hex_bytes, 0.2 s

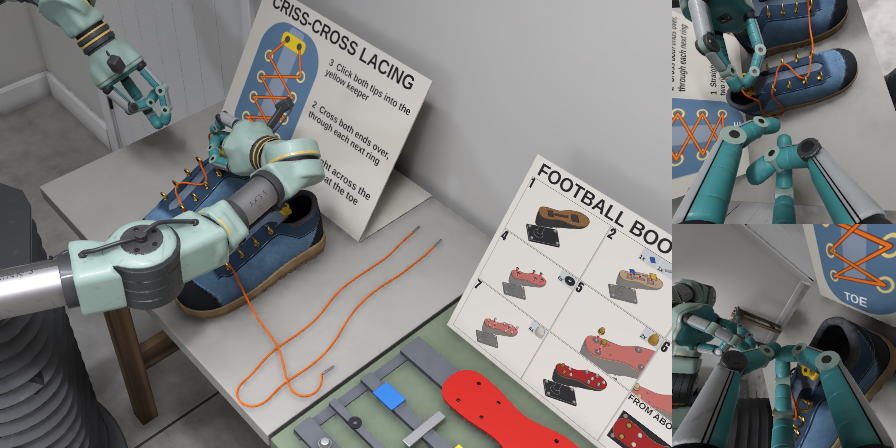R -196 862 1099, -58 36 73, 25 93 -26, 0, tips 0 -13 148, 5 0 143, -7 2 144. L -305 848 1125, 54 78 -32, -55 3 -84, 21, tips 0 -28 103, 12 -7 147, -12 -7 147. Base. Camera 1000, 0 70 72, 100 0 0

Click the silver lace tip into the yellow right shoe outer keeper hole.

7FC810800800800800FA2800800800800800800800800800800800800800800800DA38008007EE800800800800800800800800800
